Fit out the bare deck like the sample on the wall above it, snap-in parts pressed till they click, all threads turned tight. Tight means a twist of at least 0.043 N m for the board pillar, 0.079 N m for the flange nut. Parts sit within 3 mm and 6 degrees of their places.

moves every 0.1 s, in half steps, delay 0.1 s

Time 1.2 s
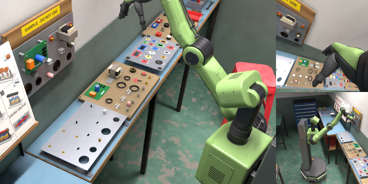C539 R507649542500600500425500566096t515488623i521606624m504606625r487607622e568656507

hold
Rm500498500
Ri498500500m500481499r500489501
Ri496500500m500456485r500458494
Ri495500500m502444462r502436467
Rm502457456r503448447
Ri498500500m502481467r502476456
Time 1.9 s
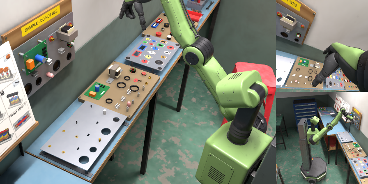C539 R507649542500600500425500566076t515488623i517605624m505554601r488552604e568656507

Rr501496478
Rm500499493r500499493
Rm500500496r500500495
R500498500
R500492500e500492500
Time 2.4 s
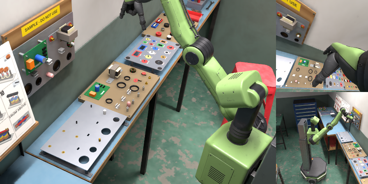C539 R507649542500600500425500566072t515488623i516605624m506544575r490540568e568656507

R500482500r500500499e499484501
R500474500e499474501
R500466500e500466500
R500458500e503456497
R500452500e510444490
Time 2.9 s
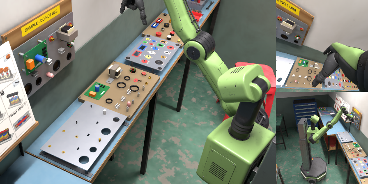C539 R507642542500600500425500566072t515488623i516605624m506544575r490540566e568651507

R499446499e517434486
R499448499e510442490
R499450499e503452497
R497454503e501454499
R497454503e501456499
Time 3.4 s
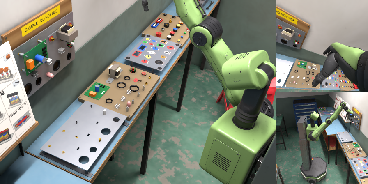C539 R507628542500600501425499567072t515488623i516605624m506544575r490540566e570635505

R500454500e500458500
R500454500e500458500
R497456500e500456500
R497456500e500456500
R499454501e500456500
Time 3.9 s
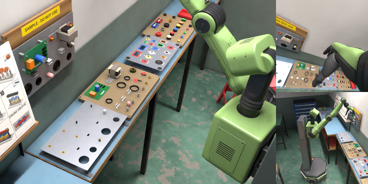C539 R507616542500600501425499567072t515488623i516605624m506544575r490540566e570623505

R500454500e501456499
R500454500e501456499
R499454499e500456500
R497452500e503454497
R499454501e501454499
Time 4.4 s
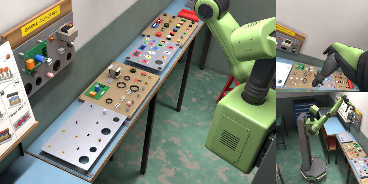C539 R507603542500600501425499567072t515488623i516605624m506544575r490540566e570610505

R500452500e501454499
R500452500e501456499
R499454501e500456500
R497454500e500456500
R497454500e500458500
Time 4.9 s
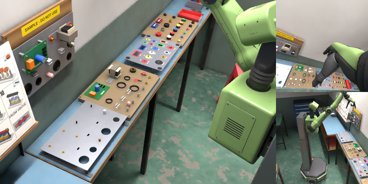C539 R507591542500600501425499567072t515488623i516605624m506544575r490540566e570598505

R500454500e500456500
R500456500e499460501
R499462501e490470510
R499470501e483484514
R499480501e490488510
